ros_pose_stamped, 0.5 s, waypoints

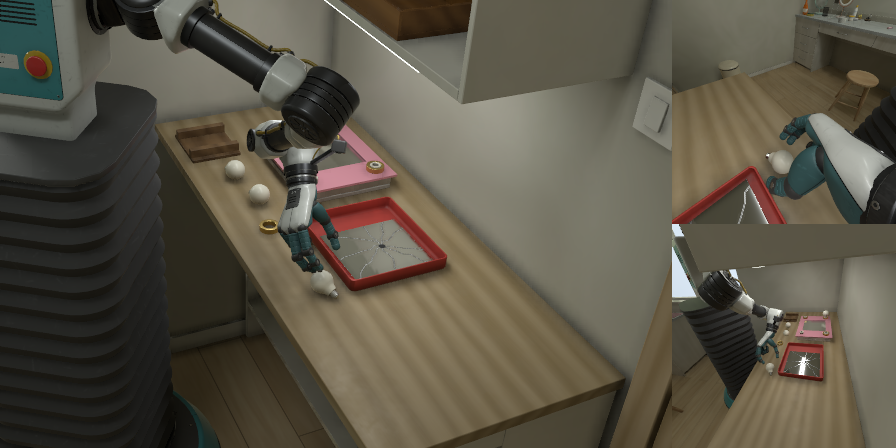R 26 -495 78, -13 -54 -83, -94 34 -8, 60, tips 15 10 124, 24 84 125, 6 84 125, -10 40 66, -21 39 59. Base. Camera -1297 -669 1033, 83 10 -55, 15 -99 6
pose: {position: {x: 0.0256, y: -0.4949, z: 0.0784}, orientation: {x: 0.540, y: -0.791, z: 0.194, w: 0.213}}
gripper: {position: 0.0596}
thumb: {thumb_x: 0.0153, thumb_y: 0.0096, thumb_z: 0.1240}
index: {index_x: 0.0235, index_y: 0.0843, index_z: 0.1249}
middle: {middle_x: 0.0061, middle_y: 0.0842, middle_z: 0.1249}
ring: {ring_x: -0.0097, ring_y: 0.0400, ring_z: 0.0660}
little: {little_x: -0.0215, little_y: 0.0392, little_z: 0.0593}
base: {forward: 0.0000, left: 0.0000, turn_left: 0.000}

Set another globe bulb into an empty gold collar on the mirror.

pose: {position: {x: 0.0178, y: -0.4918, z: 0.0262}, orientation: {x: 0.537, y: -0.793, z: 0.193, w: 0.213}}
gripper: {position: 0.0598}
thumb: {thumb_x: 0.0154, thumb_y: 0.0094, thumb_z: 0.1240}
index: {index_x: 0.0236, index_y: 0.0838, index_z: 0.1249}
middle: {middle_x: 0.0061, middle_y: 0.0843, middle_z: 0.1249}
ring: {ring_x: -0.0097, ring_y: 0.0400, ring_z: 0.0656}
little: {little_x: -0.0212, little_y: 0.0385, little_z: 0.0586}
base: {forward: 0.0001, left: 0.0000, turn_left: 0.000}
